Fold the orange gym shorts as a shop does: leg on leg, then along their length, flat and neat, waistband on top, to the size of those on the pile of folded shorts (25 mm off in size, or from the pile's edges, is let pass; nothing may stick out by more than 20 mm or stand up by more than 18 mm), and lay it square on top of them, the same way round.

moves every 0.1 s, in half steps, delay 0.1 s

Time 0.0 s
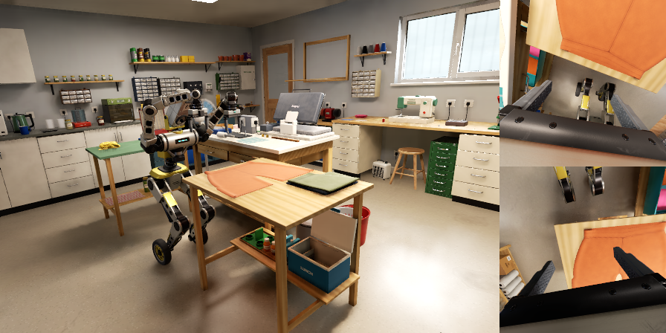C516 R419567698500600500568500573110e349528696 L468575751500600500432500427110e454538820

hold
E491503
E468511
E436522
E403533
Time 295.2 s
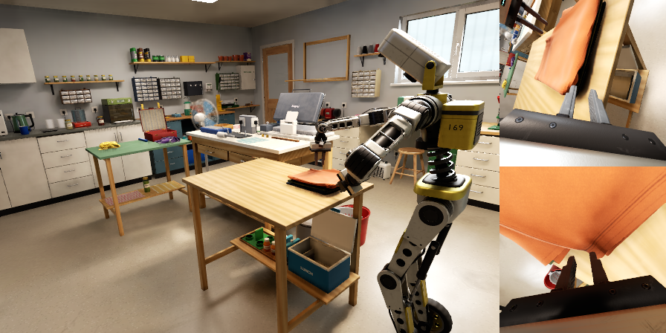C516 R595619654498600506400498502031e667554641 L600625574486557581545576454024e584564467

R509506495497530500500
R510506493497530500500
R510508493494530500503
R510510493494530500500
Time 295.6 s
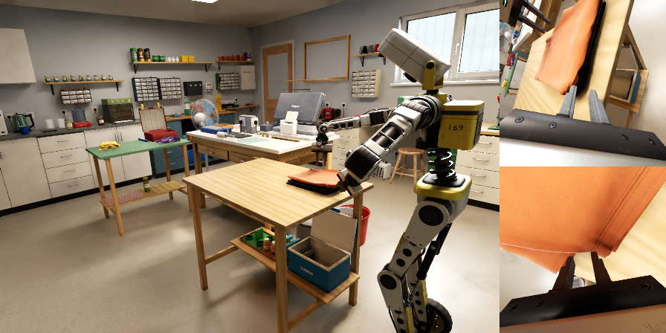C516 R597620653499600503403498525034e669555642 L600625574486557581545576454024e584564467

R510510493496530499500
R507508496497524500500
R506508497497516500500
R503516497499508499500
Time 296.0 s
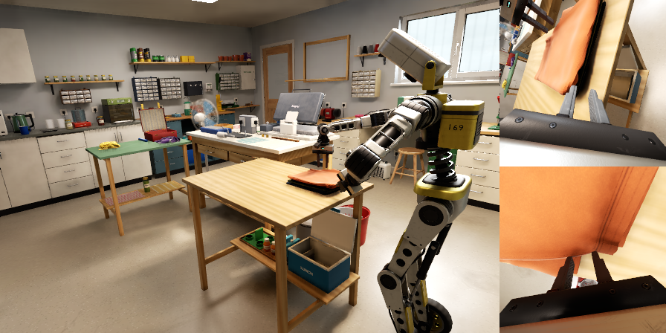C516 R599622651500600500410500543034e670557643 L600625574486557581545576454024e584564467

R501524499500504500500
R500526500
R499520501
R499514499
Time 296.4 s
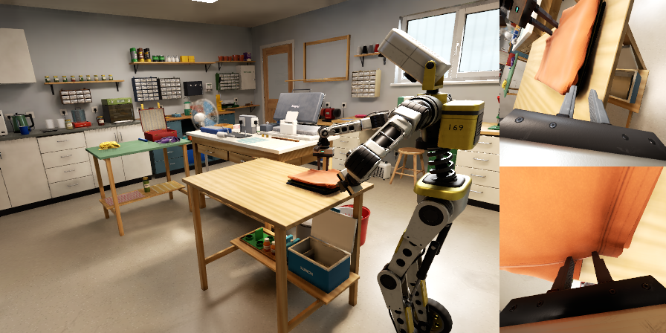C516 R599627651500600500410500544034e669559641 L600625574486557581545576454024e584564467

R500512500
R501510501
R500508500
hold
hold
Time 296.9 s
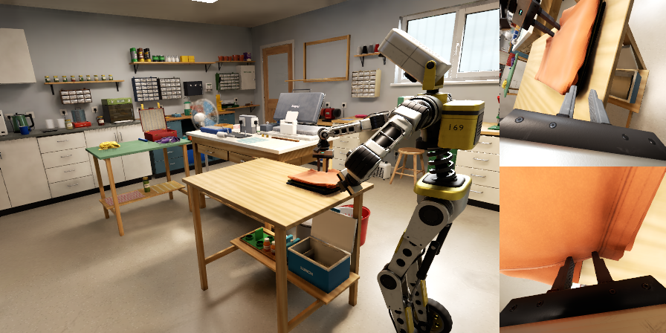C516 R599628651500600500410500544034e669559641 L600625574486557581545576454024e584564467

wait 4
R501500501
R501490501
R500482500
R500476500
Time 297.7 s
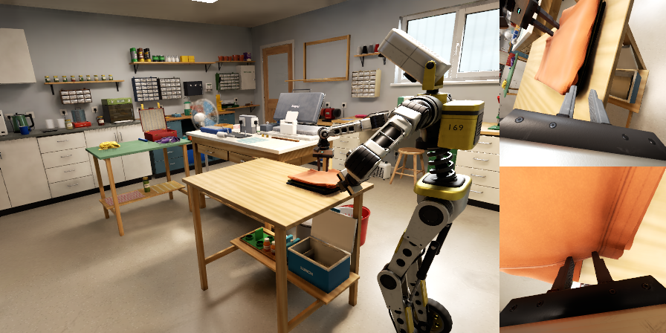C516 R599626651500600500410500544034e670559642 L600625574486557581545576454024e584564467

R500482500
hold
hold
R507490496
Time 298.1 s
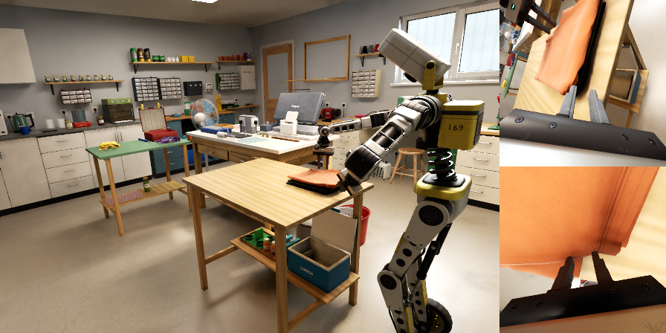C516 R599624651500600500410500544034e670558642 L600625574486557581545576454024e584564467

R516482490499504499500
R529480484499508499500
R539486477499512501500
R547492474500514500500
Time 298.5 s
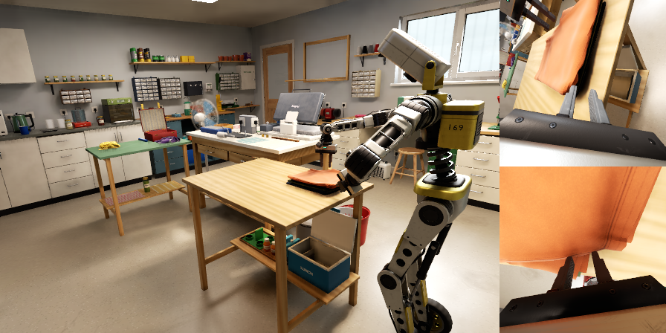C516 R605620648500600500413500549034e677557648 L600625574486557581545576454024e584564467

R550496474500514500500e548514524
R549502473500514500500
R544506474499512499500
R536512480499508499500
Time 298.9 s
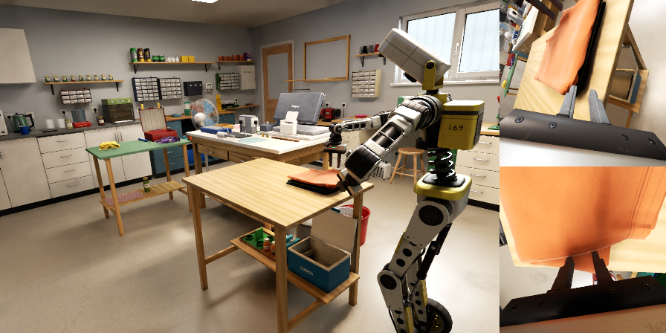C516 R616620642500600500418500558034e687560652 L600625574486557581545576454024e584564467

R526520486
R513524493500502500500
R503524497
R500522500
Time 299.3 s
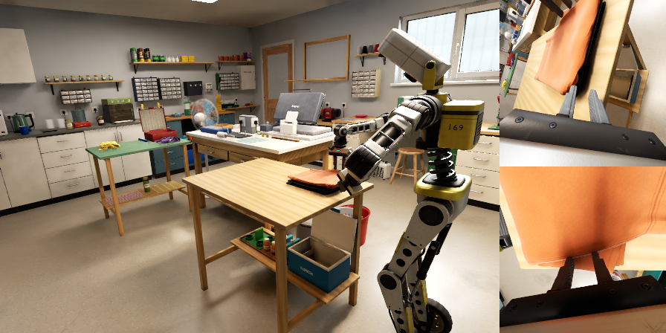C516 R619625640500600500420500560034e690562653 L600625574486557581545576454024e584564467

R500520500
R499516501
R499512501
R500508500
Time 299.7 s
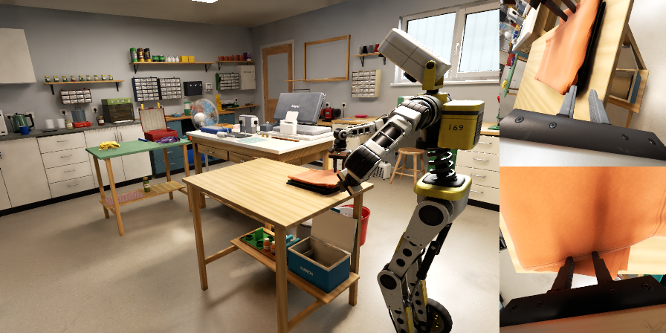C516 R619628640500600500420500560034e690564652 L600625574486557581545576454024e584564467

R500508500
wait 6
R500500500
R501492501
R500482500
